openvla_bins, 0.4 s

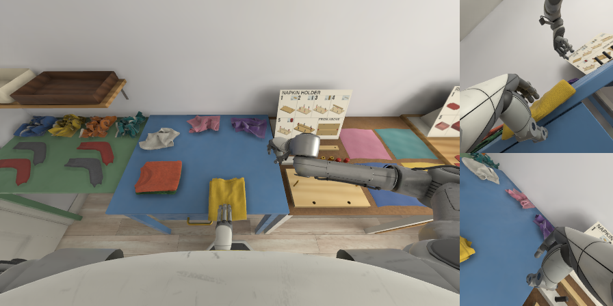R 206 18 738, 1 59 81, -34 -76 55, 24, tips 14 23 134, 16 78 135, 7 47 80, -11 43 71. L -12 285 710, -1 -33 94, 1 94 33, 65, tips 12 -11 134, 25 -91 136, 7 -91 135, -11 -92 131. Base. Head 0 54. Camera 1529, 0 -59 -81

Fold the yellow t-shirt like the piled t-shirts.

128 128 128 128 128 128 59 128 128 128 128 128 128 128 128 128 128 128 128 128 116 130 128 128 128 151 128 126 128 128 129 128 128 129 128 128 131 128 128 128 128 128 128
